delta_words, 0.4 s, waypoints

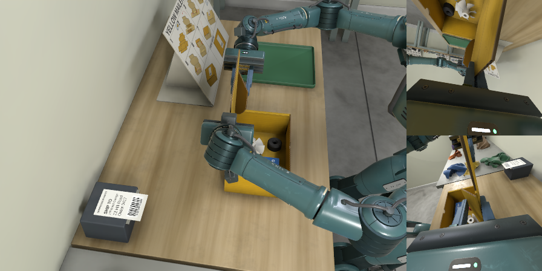R 100 723 874, -15 35 -93, -99 0 16, 28. L 63 690 709, 12 49 86, -99 -1 15, 3. Base. Camera 909, 0 72 70, 100 0 0

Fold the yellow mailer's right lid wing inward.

R left 5 near 4 tipaway 0 close 28 L right 0 tipaway 0 close 2
